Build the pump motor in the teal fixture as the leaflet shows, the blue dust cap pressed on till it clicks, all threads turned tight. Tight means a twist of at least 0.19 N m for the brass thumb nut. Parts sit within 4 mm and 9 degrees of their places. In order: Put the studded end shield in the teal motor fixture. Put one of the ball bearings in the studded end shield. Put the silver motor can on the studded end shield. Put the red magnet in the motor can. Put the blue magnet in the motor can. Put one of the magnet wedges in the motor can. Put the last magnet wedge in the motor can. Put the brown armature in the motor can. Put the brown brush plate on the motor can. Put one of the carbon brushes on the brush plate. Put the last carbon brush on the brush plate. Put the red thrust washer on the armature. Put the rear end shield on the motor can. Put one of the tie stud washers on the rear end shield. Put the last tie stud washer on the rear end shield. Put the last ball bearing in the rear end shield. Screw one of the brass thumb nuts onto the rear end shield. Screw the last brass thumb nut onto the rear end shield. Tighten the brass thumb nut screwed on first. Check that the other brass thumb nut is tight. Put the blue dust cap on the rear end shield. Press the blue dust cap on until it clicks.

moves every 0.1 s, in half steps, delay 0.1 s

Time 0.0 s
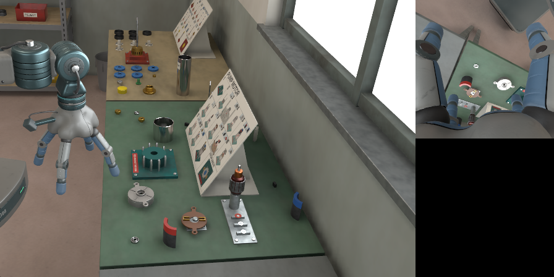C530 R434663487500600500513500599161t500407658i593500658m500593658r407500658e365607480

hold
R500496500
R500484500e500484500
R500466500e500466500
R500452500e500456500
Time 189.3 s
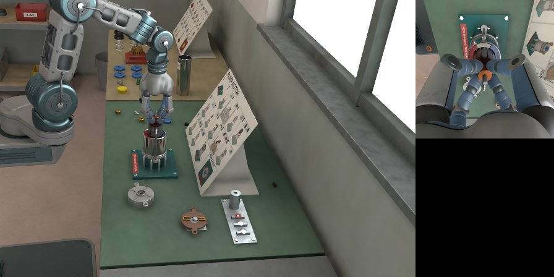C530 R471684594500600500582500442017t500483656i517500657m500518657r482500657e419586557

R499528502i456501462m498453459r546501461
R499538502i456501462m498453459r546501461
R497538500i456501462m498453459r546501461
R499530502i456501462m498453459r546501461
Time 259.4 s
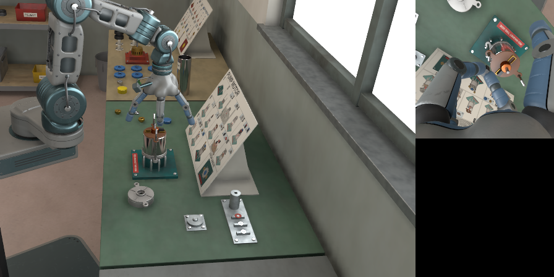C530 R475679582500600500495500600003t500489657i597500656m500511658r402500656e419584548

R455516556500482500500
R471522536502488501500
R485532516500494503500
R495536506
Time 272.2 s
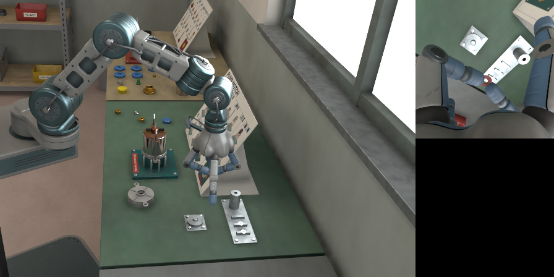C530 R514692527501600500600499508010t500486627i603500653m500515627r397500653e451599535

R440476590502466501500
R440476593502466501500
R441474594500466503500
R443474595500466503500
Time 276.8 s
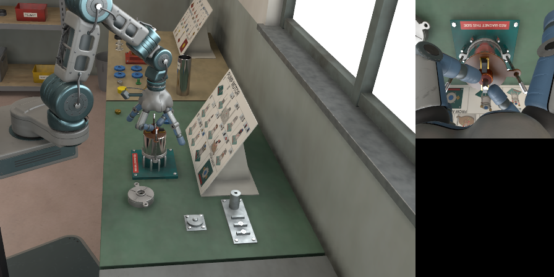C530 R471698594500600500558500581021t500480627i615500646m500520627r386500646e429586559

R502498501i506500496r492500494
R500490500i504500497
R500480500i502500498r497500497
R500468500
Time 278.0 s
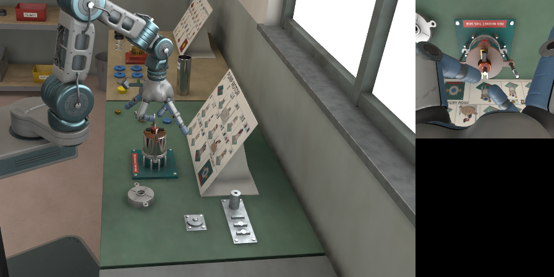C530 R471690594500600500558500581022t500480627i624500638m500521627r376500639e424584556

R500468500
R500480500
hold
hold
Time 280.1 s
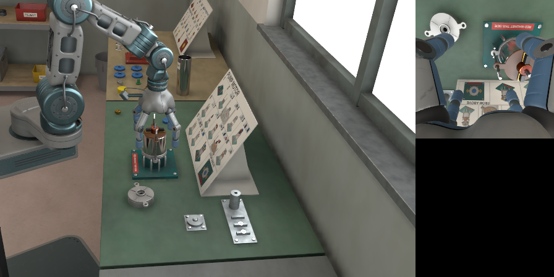C530 R473690571500600501556500583127t500427658i574500658m500573658r426500658e419584548

R478540397498484499500t500512500i489500500m500489500r511500500
R471546406500480500500t500512500i488500500m500489500r511500500e489506466
R471552422500480500500t500510500i489500500m500489500r511500500e503510471
R477560445498486499500t500505500i495500500m500496500r504500500e520512485
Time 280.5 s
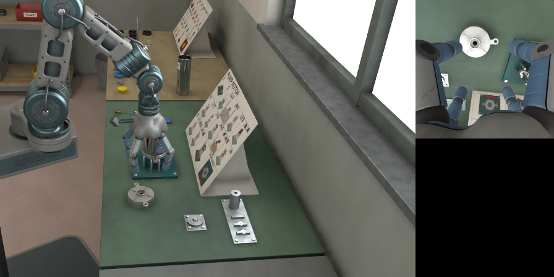C530 R468700550500600501545500589101t500441658i561500658m500561658r438500658e417585541

R489568473498492499500t500503500i496500500m500495500r505500500e541516497
R496554489t500503499i495500499m500495499r505500499
R498526496t500511498i483500497m500483497r517500497
Rt500504499i494500499m500494499r506500499
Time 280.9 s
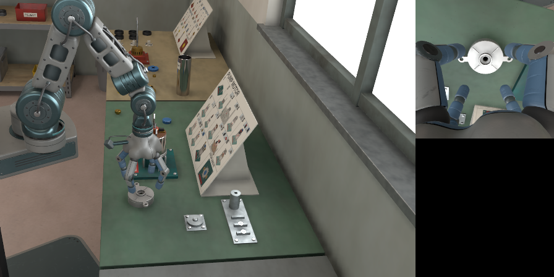C530 R466712544500600500540500592089t500446657i554500657m500555657r445500657e424588539

Rt500497501i503500501m500502501r498500501
hold
Ri506500501m500506501r495500501
R499504502
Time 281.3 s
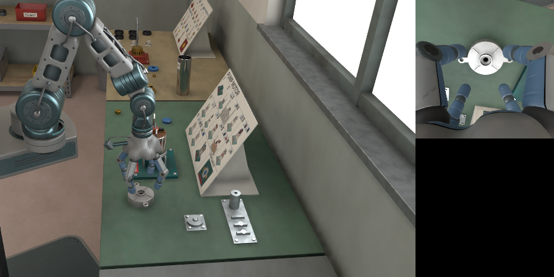C530 R466712544500600500540500592088t500446658i553500658m500553658r447500658e424588539

R499524502e517514501
R497548503500498500500e536524503
R497556500e545528505
R500552500e545530505
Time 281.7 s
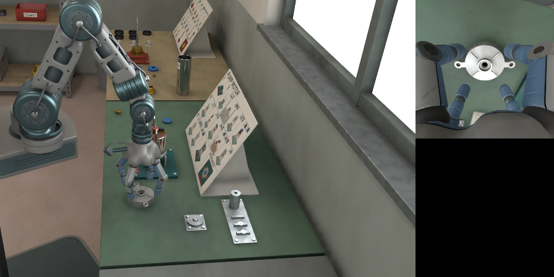C530 R466719545500600500539500592090t500445658i554500658m500554658r446500658e428591539

R500540500
R499526502
R500514500
hold
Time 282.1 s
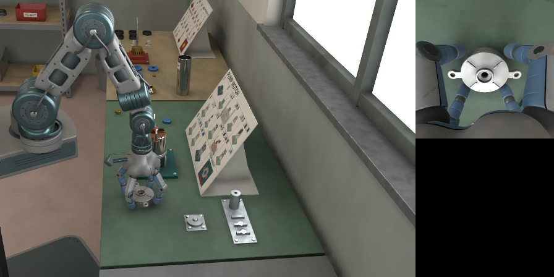C530 R466726545500600500539500592090t500445658i554500658m500554658r446500658e436595540

hold
hold
Rt500506500i494500500m500494500r506500500
Rt500512500i488500500m500488500r512500500
Rt500512500i488500500m500488500r512500500
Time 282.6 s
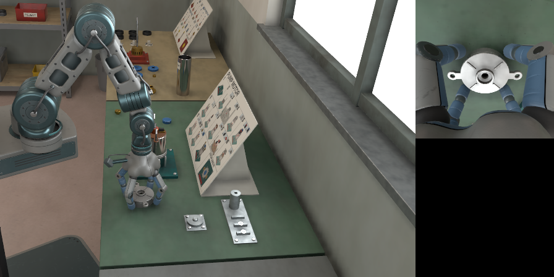C530 R466727545500600500539500592085t500448658i552500658m500552658r448500658e436596540

Rt500502500i498500500m500498500r502500500
Rt500507498i488500497m500488497r512500497
Rt500515495i476500493m500476493r524500493
Rt500521493i468500489m500468489r532500489
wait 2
R500482500
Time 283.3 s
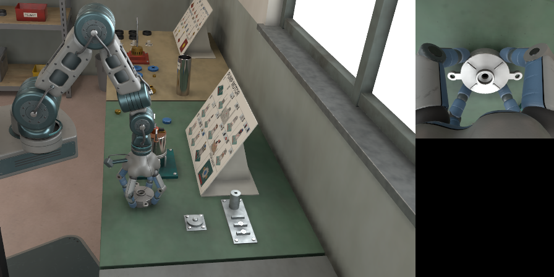C530 R466727545500600500539500592073t500455657i546500657m500546657r454500657e436596540

R500462503
R502436507499502502500
R504414514499504502500
R510402529500506500500
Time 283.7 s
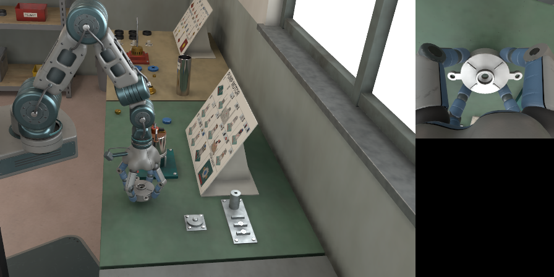C530 R466719545500600500539500592073t500455657i546500657m500546657r454500657e430591540

R514402543500510500500
R518406554500512500500
R519408559502514501500
R517410565502514501500
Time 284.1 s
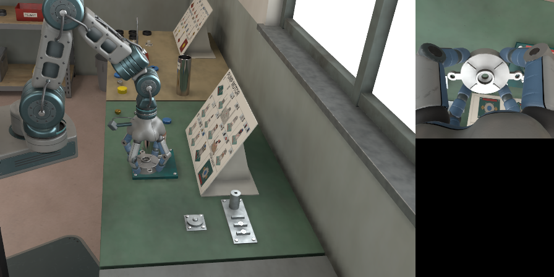C530 R469699553501600500546500589073t500455657i546500657m500546657r454500657e417585541

R514416571499512502500
R511430581499510502500
R506442590502508501500
R500454598502508501500
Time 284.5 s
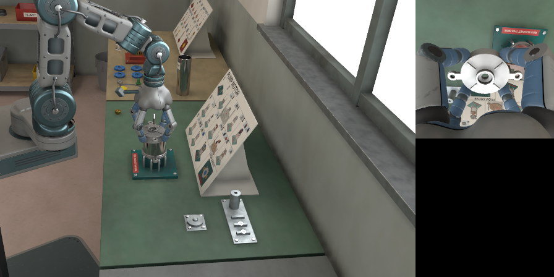C530 R471681568500600499554501584073t500455657i546500657m500546657r454500657e413583543

R496466600500506500500
R498490588500504500500
R498514568
R497538539
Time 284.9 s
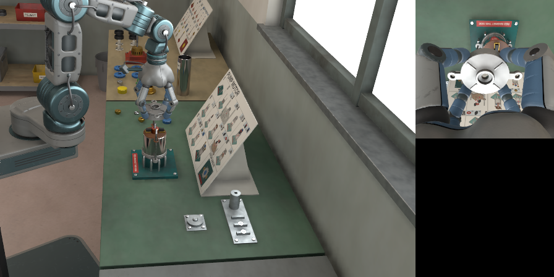C530 R471674589500600499558501582073t500455657i546500657m500546657r454500657e417583549

R497550516
R499536504
hold
hold
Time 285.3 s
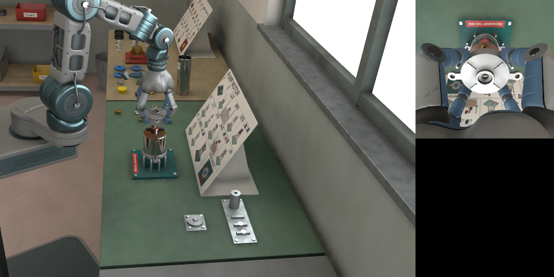C530 R471683594499600499558501582073t500455657i546500657m500546657r454500657e422584554

hold
hold
R498512499
R498524499
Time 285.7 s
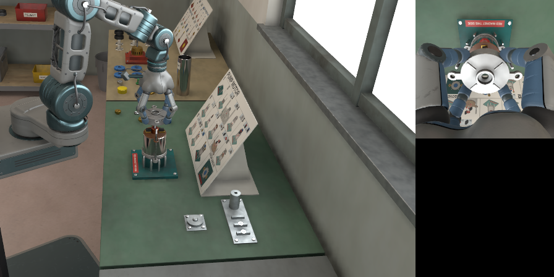C530 R471683594500600500558500582073t500455657i546500657m500546657r454500657e422584554

R498524499
R498518499e506508499
R500514500
R500512497
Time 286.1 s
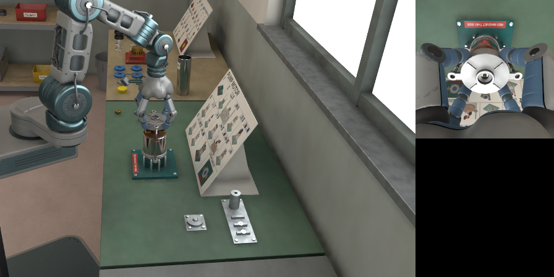C530 R471687594500600500558501582073t500455657i546500657m500546657r454500657e423585555

hold
R500502500
hold
hold
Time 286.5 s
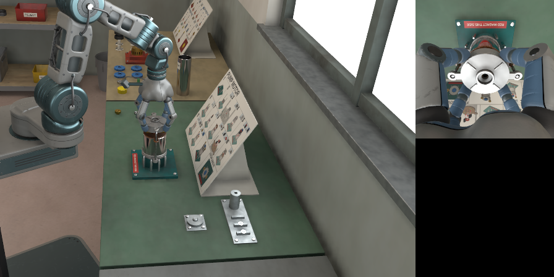C530 R471689594500600500558500582073t500455657i546500657m500546657r454500657e424585555

R500512500
R500524500
R500524500
R500516500
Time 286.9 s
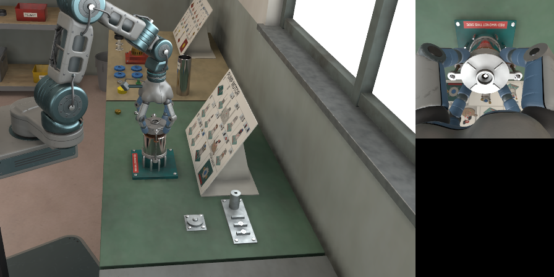C530 R471691594500600500558500582073t500455657i546500657m500546657r454500657e425586556

R500508500
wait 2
R500502500500500500500t500510498i484500496m500484496r516500496
Rt500501500i499500500m500500499r499500500
Rt500498500i502500500m500502500r498500500
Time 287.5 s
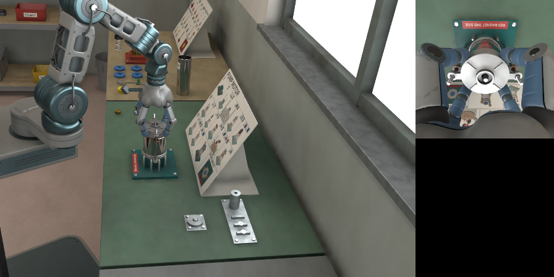C530 R471694594500600500558500582073t500455657i546500657m500546657r454500657e426586557

Rt500496500i504500500m500504500r496500500
Rt500492500i507500500m500507500r493500500
Rt500492500i507500500m500507500r492500500
Rt500495500i505500500m500504500r495500500
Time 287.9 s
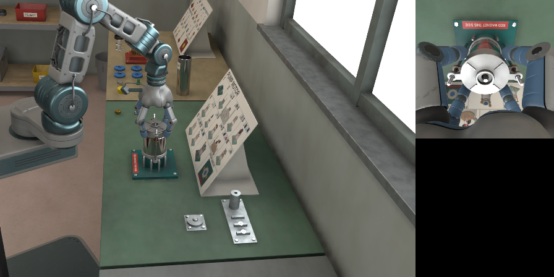C530 R471694594500600500558500582085t500448657i551500657m500552657r449500657e426586557

Rt500499500i502500500r498500500
hold
R500498500
R500494500
R500486500
R500474500
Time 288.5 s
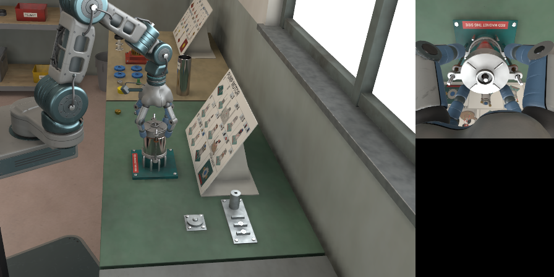C530 R471694594500600500558500582090t500446657i555500657m500555657r445500657e426586557

R500462500
R500466500
R500482500
hold
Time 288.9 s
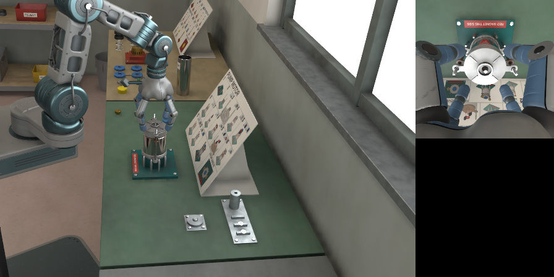C530 R471688594500600500558500582090t500446657i555500657m500555657r445500657e423585554

hold
hold
Rt500494502i511500502m500506502r489500502
Rt500481503i534500500m500518503r466500500
Rt500472502i557500489m500531502r444500489
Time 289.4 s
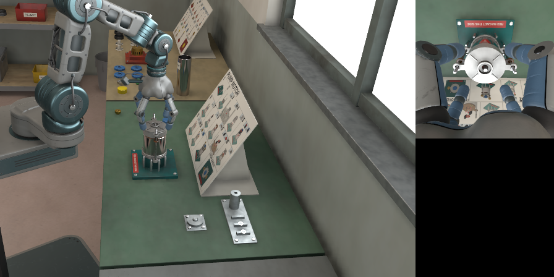C530 R471687594500600500558500582096t500442658i559500659m500557658r440500659e423585554

Rt500469499i552500485m500532499r448500485
Rt500478497i538500481m500524497r464500484
Rm500512497r479500486
Ri510500491r489500491
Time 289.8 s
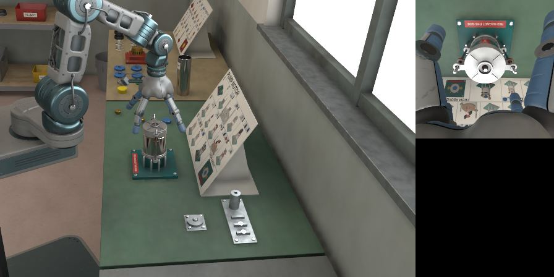C530 R471687594500600500558500582161t500408658i617500645m500591658r384500645e423585554

hold
R503500497500502500500t500506500i503500497m500495500
R515496479500506500500t500512500m500488500
R529494454500512500500t500512500m500488500
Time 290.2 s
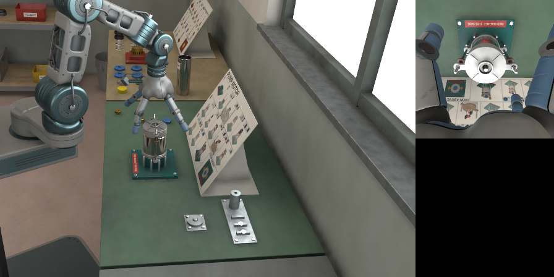C530 R471687593500600500558500581161t500410658i623500639m500590658r376500639e423585554

R546492431500518500500t500511500m500489500
R554492418500522500500t500511500m500489500
R556494412500522500500t500511500m500489500
R555496411500520500500t500511500m500489500
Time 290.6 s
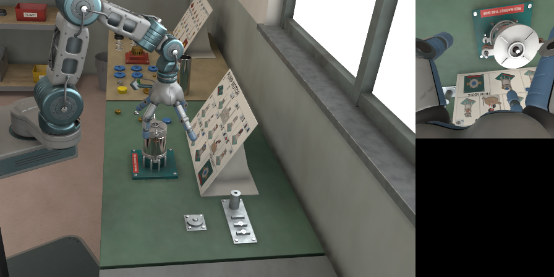C530 R481685578500600500569500572132t500425658i624500638m500576658r376500638e424585550

R555498411498518499500t500511500m500489500
R555500411498518499500t500511500m500489500
R555504411498516499500t500511500m500489500
R555510411498512499500t500512500m500489500
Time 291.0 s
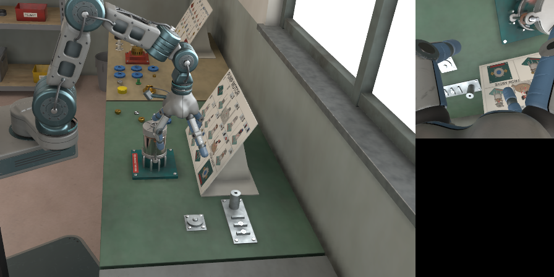C530 R493685559499600500578500562105t500439658i624500638m500563658r376500638e429587546

R555516413498508499500t500512500m500489500e540526470
R557520415498506499500t500512495m500488499
R560526420t500512484m500488494
R568532426t500512477m500488485
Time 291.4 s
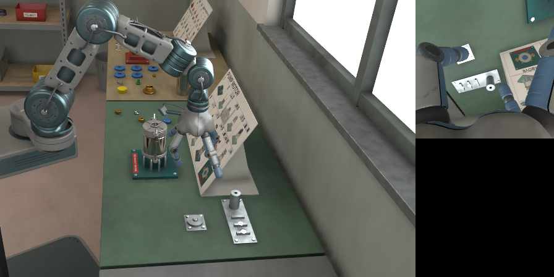C530 R505688540499600500582501558077t500454655i624500638m500550657r376500638e438592540

R571538434501502498500t500512476m500488478
R576540441t500511484m500487475
R582544453498504499500t500511492m500489482
R586548467497506497500t500509498m500490490
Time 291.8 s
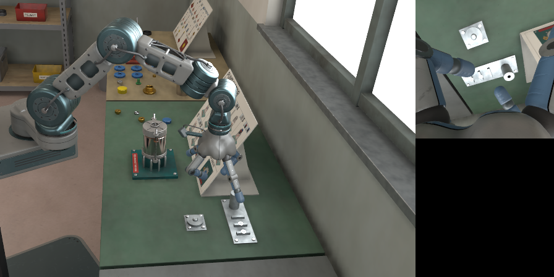C530 R520696526499600501582500557046t500470629i624500638m500534634r376500638e453602535

R584556476497506497500t500513499m500491496
R576560482500508497500t500505500m500487499
R559562491t500505499m500489499
R541558497498504499500t500502499m500497498
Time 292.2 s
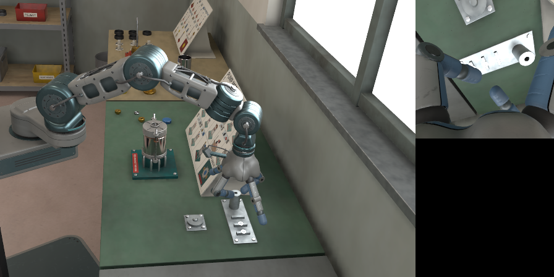C530 R537708520499600501585500552022t500481628i624500638m500522628r376500638e469618534

R522556502t500509494i498500502m500492491r503500502
R512552504t500502498i499500500m500496497r501500500
R503532503500502497500t500505495i497500503m500489492r503500503
R502510501t500499502i501500499m500501503r498500499
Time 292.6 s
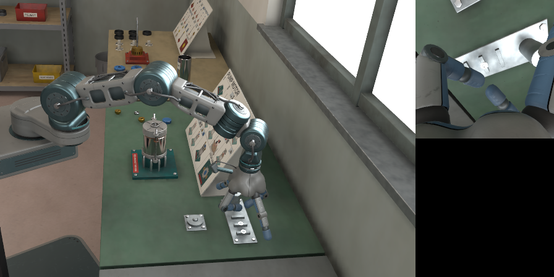C530 R541720520499600500586501551010t500486624i623500639m500515623r378500640e476628534

Rt500504499i498500501m500497499r502500502
Rt500497504i502500498m500505506r498500498
Rt500497503m500503505
hold
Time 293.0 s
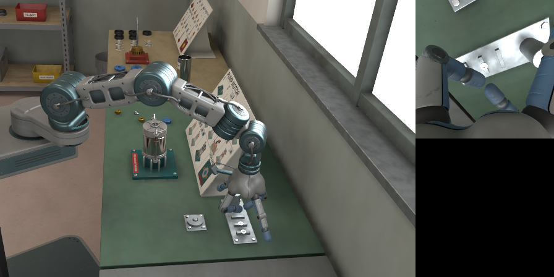C530 R541720520500600500586500551008t500487625i622500640m500513624r378500640e476629534

R500514500
R501538498
R503550497e507536495
R501544498
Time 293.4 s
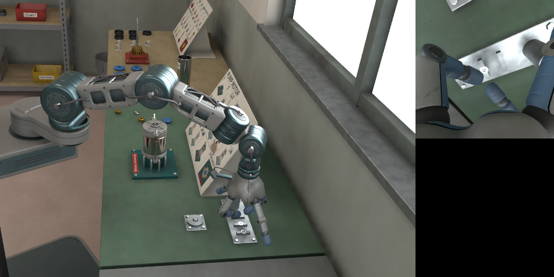C530 R541725520500600500586500551012t500484627i624500638m500515627r376500638e476631534

R498532499
R500522500
R500514500
hold
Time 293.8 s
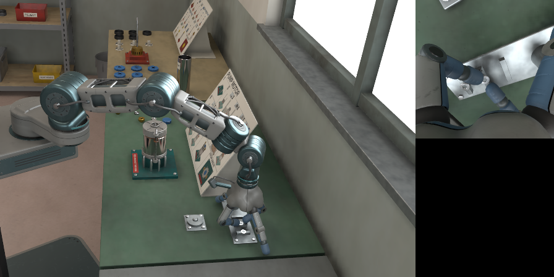C530 R542731520500600500586500551012t500484627i624500638m500515627r376500638e477636534

hold
Rt500505501m500496501
hold
Rm500495501
Rt500499500m500499500
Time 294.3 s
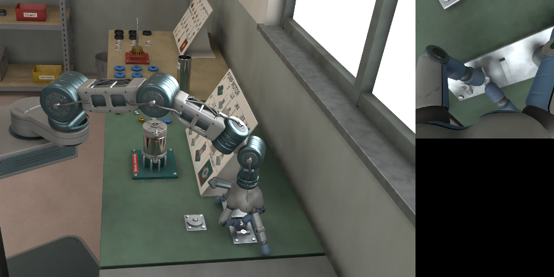C530 R542732519500600500586500551006t500488627i624500638m500513627r376500638e477636534

Rt500501499i498500502m500498498r502500502
Rt500502498i493500506m500497497r507500506
hold
Ri493500506r507500505
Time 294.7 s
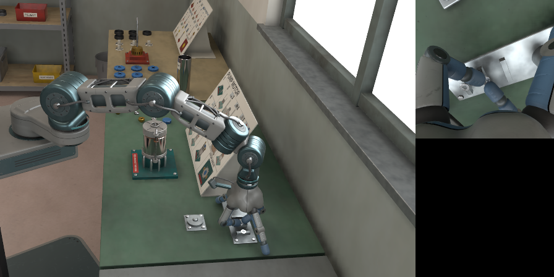C530 R542732519500600500586500551005t500488627i622500640m500512627r378500640e477636534

Ri493500505r507500505
Ri493500505r507500505
hold
Ri493500505r507500505
R500496500
R500488500
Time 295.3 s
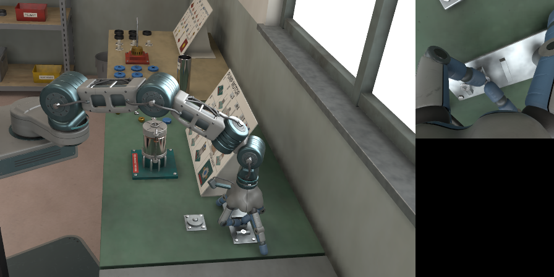C530 R541731519500600500586500551005t500488627i617500644m500512627r384500644e477636534

R502484501i493500505r507500505
R502478501i493500505r507500505
R500468500500500500500i493500505r507500504
R494460501500498500500i494500503r506500504
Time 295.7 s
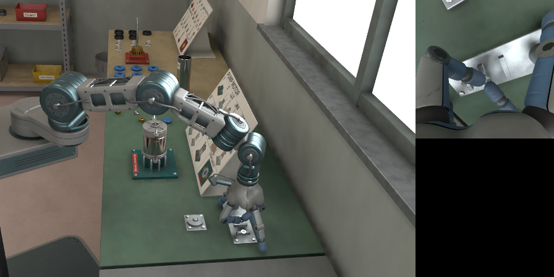C530 R542728520500600500586500551005t500488627i610500649m500512627r391500650e477634534

R490454502500496500500i498500501
R481452505499492502500
R464448509499484502500i497500501
R446442518502478501500
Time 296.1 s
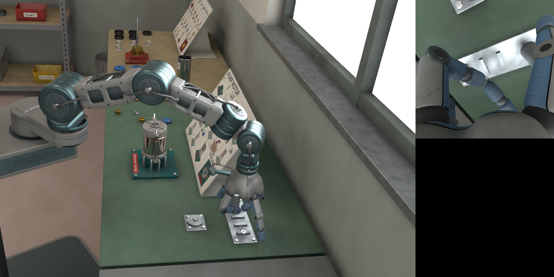C530 R539719520500600500584500554005t500488627i605500652m500512627r397500653e474626534

R431440531502476501500r499500499e435424501
R424442546500476500500
R427444562500484500500
R433446572r501500500
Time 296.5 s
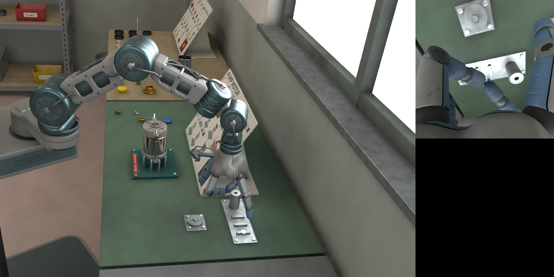C530 R526707526501600500574500567005t500488627i602500653m500512627r397500653e461610535

R440448580502502504500
R445450584502506504500
R446450585500506503500
R446452585500506503500
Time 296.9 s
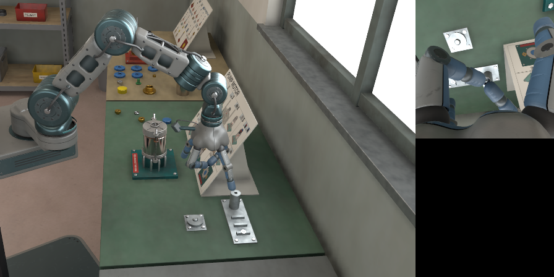C530 R513696542501600500574500568005t500488627i602500653m500512627r398500653e448597541

R442454584
R437456583502498501500e442474517
R431458578502494501500
R423460572502488501500
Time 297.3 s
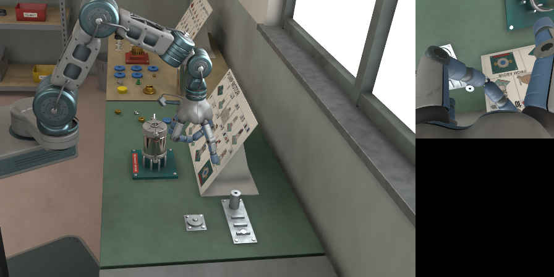C530 R500686560501600500575500566005t500488627i602500653m500512627r398500653e436590547

R420466569500482503500
R417474564500478503500
R420492554500478503500
R431512544502480501500
